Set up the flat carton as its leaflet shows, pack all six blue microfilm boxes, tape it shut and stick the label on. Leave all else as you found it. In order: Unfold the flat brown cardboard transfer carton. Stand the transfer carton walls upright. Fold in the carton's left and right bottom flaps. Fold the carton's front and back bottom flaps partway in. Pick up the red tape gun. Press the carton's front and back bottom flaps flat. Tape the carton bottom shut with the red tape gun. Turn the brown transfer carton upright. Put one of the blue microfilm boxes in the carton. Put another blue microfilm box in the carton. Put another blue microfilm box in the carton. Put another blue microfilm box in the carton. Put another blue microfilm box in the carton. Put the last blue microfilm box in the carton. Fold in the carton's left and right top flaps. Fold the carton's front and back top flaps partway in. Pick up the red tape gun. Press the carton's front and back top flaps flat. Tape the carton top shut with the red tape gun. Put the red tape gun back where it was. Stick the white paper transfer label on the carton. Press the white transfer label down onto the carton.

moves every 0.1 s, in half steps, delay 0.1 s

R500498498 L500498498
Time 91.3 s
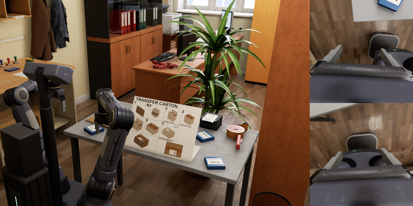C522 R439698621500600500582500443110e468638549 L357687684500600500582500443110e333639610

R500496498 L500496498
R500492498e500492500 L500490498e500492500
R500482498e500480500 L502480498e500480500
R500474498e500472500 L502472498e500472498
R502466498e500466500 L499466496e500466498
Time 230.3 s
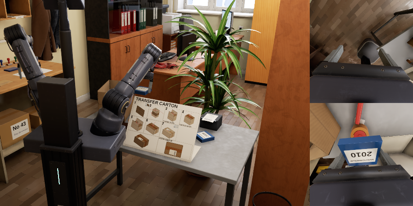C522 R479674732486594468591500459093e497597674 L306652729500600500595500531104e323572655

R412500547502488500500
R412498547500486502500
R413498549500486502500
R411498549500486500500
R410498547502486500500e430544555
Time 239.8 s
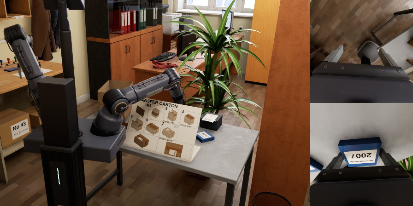C522 R558732732532594511467500594094e524629665 L306652729500600500595500531104e323572655

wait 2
R500496498
R500476498
R500446498500502500500
R496416499500504500500e496454480
R490400500500508500500
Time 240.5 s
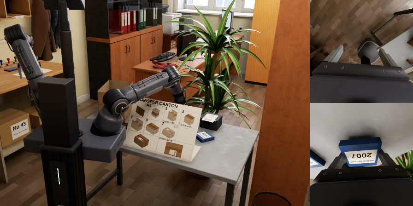C522 R558727732532594511468500595093e524626664 L306652729500600500595500531104e323572655

R476408501500520500500
R460418503500530500500
R453432502500536500500
R451436503500538500500
R449442501500536500500
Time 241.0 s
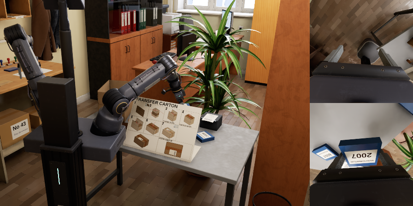C522 R549701733534594503492500600093e518611662 L306652729500600500595500531104e323572655

R447442502500536500500
R445442502498536500500e475480516
R446442504498536500500
R442444505500536500500
R437448504500536500500
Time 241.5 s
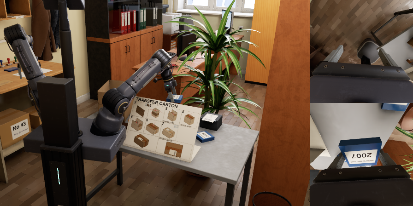C522 R534686734532594491527500596093e510603666 L306652729500600500595500531104e323572655

R435456504500536500500
R432462507500536500500
R426470509498536500500
R422476509498536500500
R416484511500536500500
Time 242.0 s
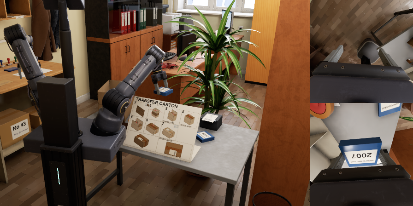C522 R515676737527594480558501581093e502599672 L306652729500600500595500531104e323572655

R414490511500538500500e473510533
R411496514500538500500
R409498516500536500500
R409498516500536500500 L500498498
R408498519500536500500
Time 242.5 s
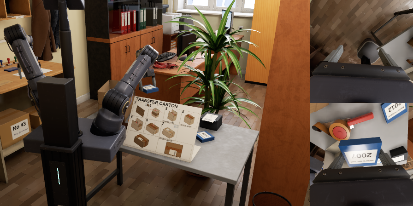C522 R491674741519594472583500556093e493601681 L306653729500600500595500531104e323572655

R404498522500536500500
R406498521500536500500
R404498522500536500500
R405498524500536502500e455528537
R404498528500536502500e451534538
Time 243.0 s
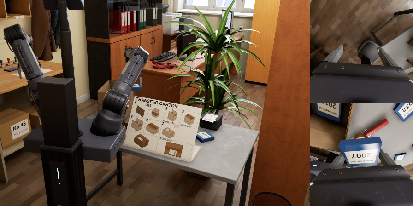C522 R467674747510594467596500528093e480605691 L305652729500600500595500531104e323572655

R406498529500536500500
R406498529500536500500
R406500529500536500500
R424500525502528500500
R445498519502520500500
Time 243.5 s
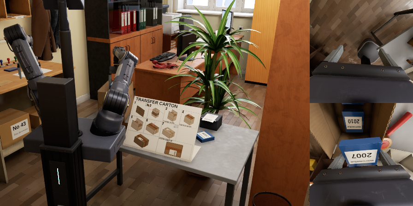C522 R440674756497594465600500493093e463615701 L305653729500600500595500531104e323572655

R471498509500512502500
hold
hold
hold
hold
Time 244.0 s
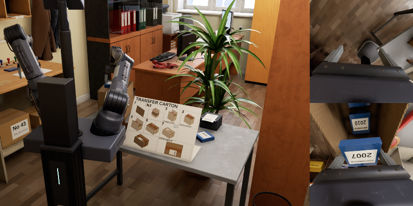C522 R432674759494594466599500483093e457619703 L305652729500600500595500531104e323572655

hold
hold
R505498497
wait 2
R501498496
hold
R501508496
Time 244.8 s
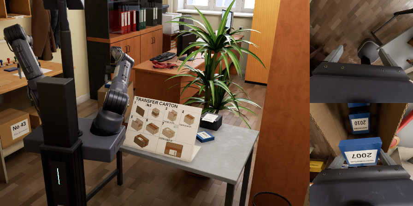C522 R432674759494594466599501483093e458618703 L305653729500600500595500531104e323572655

R502526498
R502550498
R502574498
R499588496
R499594496
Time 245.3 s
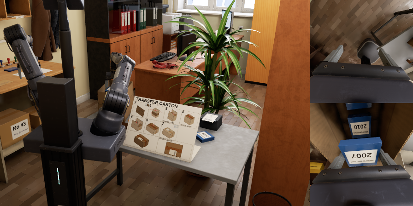C522 R432687759494594466599500483093e459621704 L305653729500600500595500531104e323572655

R502592498
R502592498e505552513
R502582498
R500570498
R502548498502502500500
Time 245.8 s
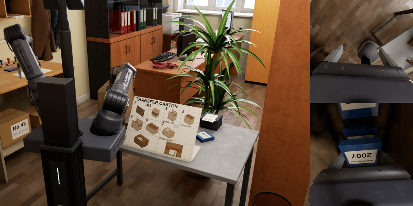C522 R432712759494594466599501483093e461634707 L305653729500600500595500531104e323571655

R502532498
R502514498500500500511
hold
hold
hold
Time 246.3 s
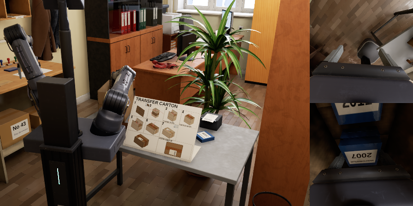C522 R432719758494594466598500482093e460638708 L305653729500600500595500531104e323571655

hold
hold
R502486498
R502462498
R502434498
R502410498
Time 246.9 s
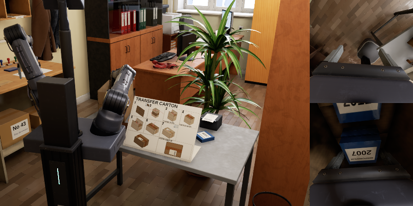C522 R432715759494594466598500482104e460636708 L305653729500600500595500531104e323571655

R502396498
R502394498
R505396497500502500506
R509394494
R523414485499510496500
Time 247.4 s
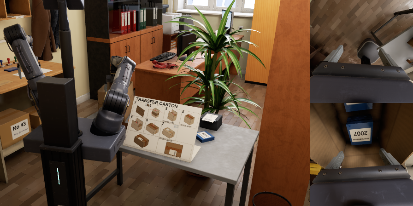C522 R432691759494594466598500482104e460622704 L305653729500600500595500531104e323571655

R550442474500522492500e545454473
R572468465502530489500
R577488460501532487500
R579496460501534487500
R577500460501534487500
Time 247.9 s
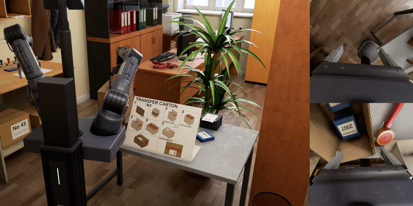C522 R446674752494595468592493462110e472608696 L306652729500600500595500531104e323572655

R577500460501532487500
R575498460501532487500
R579498460501534487500
R579500460501534487500
R577500460501534487500e534480460
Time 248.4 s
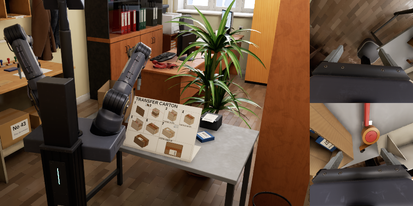C522 R465674742496596471576484437110e484597683 L305652729500600500595500531104e323572655

R579498460501534487500
R579498460501532487500
R577498460501532487500
R577500460501534485500
R575500460501534485500
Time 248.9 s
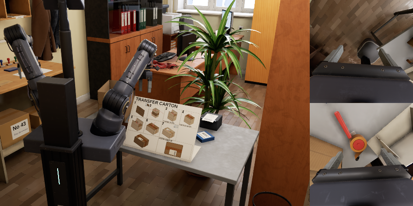C522 R489674731499596474547477415110e492591672 L305652729500600500595500531104e323572655

R576498462503532487500
R577498460503532487500
R579500460501534487500
R577500460501534487500
R576504462501532487500e518498480
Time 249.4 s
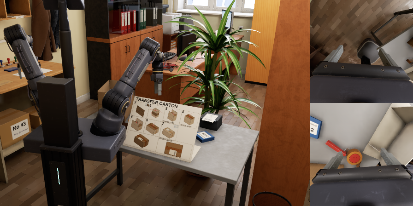C522 R510674720503597475514475404110e495588664 L305652729500600500595500531104e323572655

R573508461501532487500e518502481
R573514461501534485500
R570518464501532485500
R572524463501534487500
R568532464503532487500
